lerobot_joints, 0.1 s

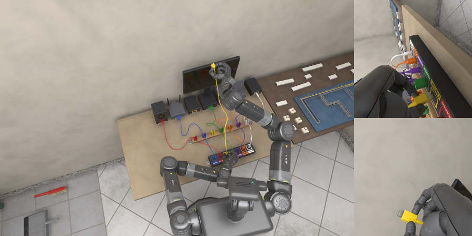R joints 110 24 -69 81 29 -69 142, 688 -81 554, 80 59 -12, 60 -80 2, 5, tips 19 32 107, 18 60 108, 7 45 63, -10 43 56, -22 42 51. L joints 73 5 -102 118 -1 -79 19, 391 -139 70, 84 7 -54, -10 99 -2, 3, tips 21 -34 124, 19 -60 126, 6 -45 63, -10 -43 56, -22 -41 51. Torso joints 249. Base. Camera -51 219 1461, 48 -7 -88, -20 -98 -4
{"right_j1.pos": 109.8, "right_j2.pos": 23.7, "right_j3.pos": -69.1, "right_j4.pos": 80.7, "right_j5.pos": 28.8, "right_j6.pos": -69.1, "right_j7.pos": 142.4, "right_grip.pos": 6, "right_thumb_x.pos": 18.7, "right_thumb_y.pos": 32.0, "right_thumb_z.pos": 106.8, "right_index_x.pos": 18.4, "right_index_y.pos": 59.6, "right_index_z.pos": 108.3, "right_middle_x.pos": 6.7, "right_middle_y.pos": 45.1, "right_middle_z.pos": 62.6, "right_ring_x.pos": -10.1, "right_ring_y.pos": 43.4, "right_ring_z.pos": 55.6, "right_little_x.pos": -22.0, "right_little_y.pos": 42.1, "right_little_z.pos": 50.7, "left_j1.pos": 73.3, "left_j2.pos": 5.2, "left_j3.pos": -102.2, "left_j4.pos": 118.0, "left_j5.pos": -0.9, "left_j6.pos": -79.2, "left_j7.pos": 19.1, "left_grip.pos": 3, "left_thumb_x.pos": 20.6, "left_thumb_y.pos": -34.2, "left_thumb_z.pos": 123.8, "left_index_x.pos": 19.4, "left_index_y.pos": -60.0, "left_index_z.pos": 125.9, "left_middle_x.pos": 6.2, "left_middle_y.pos": -44.8, "left_middle_z.pos": 62.5, "left_ring_x.pos": -9.7, "left_ring_y.pos": -42.6, "left_ring_z.pos": 55.7, "left_little_x.pos": -21.8, "left_little_y.pos": -41.4, "left_little_z.pos": 51.0, "t1.pos": 249.2, "forward.pos": 0.0, "left.pos": 0.0, "turn_left.pos": 0.0}

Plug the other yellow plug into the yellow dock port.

{"right_j1.pos": 109.9, "right_j2.pos": 23.7, "right_j3.pos": -69.1, "right_j4.pos": 80.7, "right_j5.pos": 28.8, "right_j6.pos": -69.1, "right_j7.pos": 142.3, "right_grip.pos": 0, "right_thumb_x.pos": 18.7, "right_thumb_y.pos": 37.1, "right_thumb_z.pos": 104.6, "right_index_x.pos": 19.6, "right_index_y.pos": 52.2, "right_index_z.pos": 104.5, "right_middle_x.pos": 6.7, "right_middle_y.pos": 45.1, "right_middle_z.pos": 62.7, "right_ring_x.pos": -10.5, "right_ring_y.pos": 43.0, "right_ring_z.pos": 55.6, "right_little_x.pos": -21.6, "right_little_y.pos": 42.1, "right_little_z.pos": 50.7, "left_j1.pos": 73.3, "left_j2.pos": 5.2, "left_j3.pos": -102.2, "left_j4.pos": 118.0, "left_j5.pos": -0.9, "left_j6.pos": -79.2, "left_j7.pos": 19.1, "left_grip.pos": 0, "left_thumb_x.pos": 21.0, "left_thumb_y.pos": -54.8, "left_thumb_z.pos": 115.7, "left_index_x.pos": 20.0, "left_index_y.pos": -36.4, "left_index_z.pos": 115.5, "left_middle_x.pos": 6.2, "left_middle_y.pos": -44.9, "left_middle_z.pos": 62.5, "left_ring_x.pos": -9.8, "left_ring_y.pos": -42.8, "left_ring_z.pos": 55.4, "left_little_x.pos": -21.5, "left_little_y.pos": -41.4, "left_little_z.pos": 51.0, "t1.pos": 249.2, "forward.pos": 0.0, "left.pos": 0.1, "turn_left.pos": 0.0}
